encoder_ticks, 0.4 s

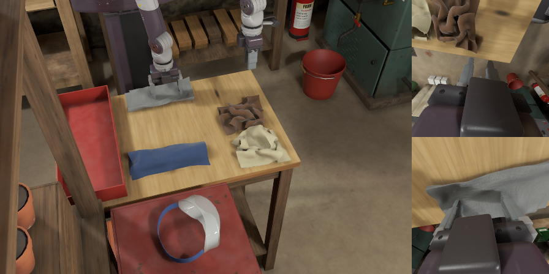R joints -39 52 40 72 0 15 41, 362 58 814, 0 0 -100, -2 -100 0, 90. L joints 22 48 3 103 2 24 -114, 450 347 957, 3 0 -100, -100 0 -3, 31. Torso joints 810. Base. Camera 1572 -67 1874, -66 15 -74, 24 97 -3
1600,2639,2507,2872,2043,2217,2512,90,2304,2600,2082,3219,2068,2322,750,31,810,0,0,2048

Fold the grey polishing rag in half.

1585,2627,2522,2893,2058,2200,2495,90,2304,2600,2082,3219,2068,2322,750,31,810,0,0,2048
